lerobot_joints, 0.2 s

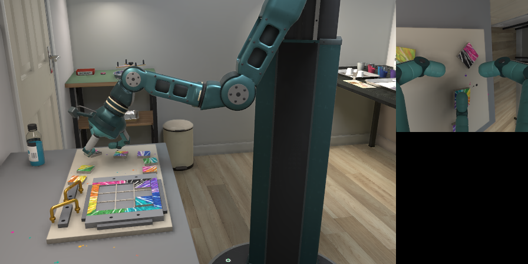R joints 72 19 86 10 -68 98, 190 -520 767, -35 -54 -77, -93 15 32, 51, tips 0 -34 138, 29 17 138, -29 17 138. Torso joints 613. Base. Camera 1083 68 1150, -90 -29 -32, -30 95 -1
{"j1.pos": 72.1, "j2.pos": 18.6, "j3.pos": 86.0, "j4.pos": 10.0, "j5.pos": -68.5, "j6.pos": 97.8, "grip.pos": 34, "thumb_x.pos": 0.0, "thumb_y.pos": -33.6, "thumb_z.pos": 138.3, "index_x.pos": 29.1, "index_y.pos": 16.8, "index_z.pos": 137.9, "middle_x.pos": -29.0, "middle_y.pos": 16.8, "middle_z.pos": 138.2, "t1.pos": 612.8, "forward.pos": 0.0, "left.pos": 0.0, "turn_left.pos": 0.0}

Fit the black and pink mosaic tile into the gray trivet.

{"j1.pos": 78.7, "j2.pos": 23.0, "j3.pos": 77.6, "j4.pos": 18.2, "j5.pos": -66.8, "j6.pos": 84.2, "grip.pos": 34, "thumb_x.pos": 0.0, "thumb_y.pos": -32.8, "thumb_z.pos": 138.3, "index_x.pos": 29.1, "index_y.pos": 17.1, "index_z.pos": 137.9, "middle_x.pos": -29.9, "middle_y.pos": 17.0, "middle_z.pos": 138.9, "t1.pos": 612.8, "forward.pos": 0.2, "left.pos": 0.0, "turn_left.pos": 0.0}
